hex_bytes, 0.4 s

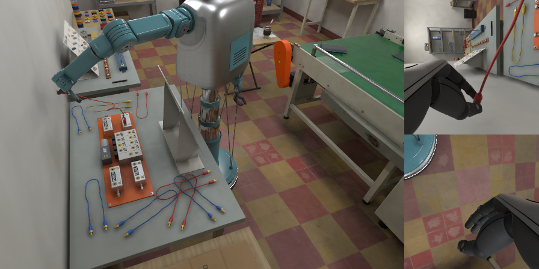R 331 1191 1688, 67 70 -23, -52 67 53, 25, tips 15 27 124, 21 67 125, 4 67 126. L -626 679 1044, -69 70 17, -14 10 -98, 2, tips 11 -34 125, 16 -58 126, 7 -45 63. Base. Camera 1795, 1 67 75, 100 -2 0

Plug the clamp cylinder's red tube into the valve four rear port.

800800800800800800BC780080080080080080080080080081F7F07EB78987C79BFFF8008008008008008008008008007FD802801
